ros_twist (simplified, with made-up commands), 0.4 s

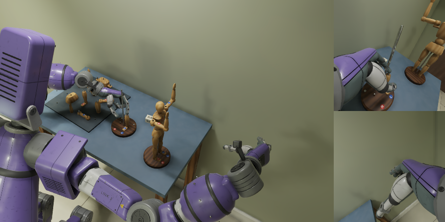R 310 -695 359, 67 47 -57, 57 -82 0, 96, tips 15 -12 123, 21 106 124, 4 106 125, -13 107 122. L 494 -173 117, -49 -57 -66, -74 67 -2, 19, tips 15 -23 124, 17 -70 125, 6 -44 74, -10 -40 66. Base. Camera -340 -616 1094, 68 19 -71, 33 -94 6

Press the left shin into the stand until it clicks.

right_twist: {linear: {x: 0.000, y: 0.000, z: 0.000}, angular: {x: 0.00, y: 0.00, z: 0.00}}
right_gripper: {position: 0.096}
right_thumb: {thumb_x: 0.000, thumb_y: 0.000, thumb_z: 0.000}
right_index: {index_x: 0.000, index_y: 0.000, index_z: 0.000}
right_middle: {middle_x: 0.000, middle_y: 0.000, middle_z: 0.000}
right_ring: {ring_x: 0.000, ring_y: 0.000, ring_z: 0.000}
left_twist: {linear: {x: 0.027, y: 0.020, z: 0.076}, angular: {x: 0.03, y: -0.03, z: 0.00}}
left_gripper: {position: 0.024}
left_thumb: {thumb_x: 0.002, thumb_y: 0.008, thumb_z: 0.000}
left_index: {index_x: -0.001, index_y: -0.005, index_z: -0.003}
left_middle: {middle_x: 0.000, middle_y: 0.000, middle_z: 0.000}
left_ring: {ring_x: 0.000, ring_y: 0.000, ring_z: 0.000}
cmd_vel: {linear: {x: 0.000, y: 0.000}, angular: {z: 0.000}}
